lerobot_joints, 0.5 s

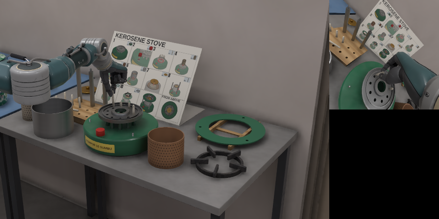R joints 53 89 -53 105 84 -49 7, 513 -405 170, 9 -1 -100, 98 19 8, 0, tips 15 37 125, 16 56 126, 7 44 66, -10 42 59, -22 41 54. Torso joints 617. Base. Camera -741 -1520 840, 75 53 -40, 58 -81 1
{"j1.pos": 52.8, "j2.pos": 89.3, "j3.pos": -52.7, "j4.pos": 105.5, "j5.pos": 83.6, "j6.pos": -48.8, "j7.pos": 6.7, "grip.pos": 0, "thumb_x.pos": 15.3, "thumb_y.pos": 37.0, "thumb_z.pos": 124.7, "index_x.pos": 16.2, "index_y.pos": 55.6, "index_z.pos": 125.7, "middle_x.pos": 6.8, "middle_y.pos": 44.1, "middle_z.pos": 66.2, "ring_x.pos": -9.9, "ring_y.pos": 41.7, "ring_z.pos": 58.6, "little_x.pos": -21.8, "little_y.pos": 40.5, "little_z.pos": 53.5, "t1.pos": 617.1, "forward.pos": 0.0, "left.pos": 0.0, "turn_left.pos": 0.0}

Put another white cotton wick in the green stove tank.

{"j1.pos": 53.9, "j2.pos": 86.0, "j3.pos": -51.7, "j4.pos": 102.1, "j5.pos": 84.6, "j6.pos": -55.6, "j7.pos": 5.1, "grip.pos": 0, "thumb_x.pos": 16.0, "thumb_y.pos": 43.9, "thumb_z.pos": 122.4, "index_x.pos": 17.1, "index_y.pos": 49.6, "index_z.pos": 123.7, "middle_x.pos": 6.7, "middle_y.pos": 44.0, "middle_z.pos": 66.0, "ring_x.pos": -10.0, "ring_y.pos": 41.8, "ring_z.pos": 58.4, "little_x.pos": -21.1, "little_y.pos": 40.6, "little_z.pos": 54.1, "t1.pos": 617.1, "forward.pos": -0.1, "left.pos": 0.0, "turn_left.pos": 0.0}
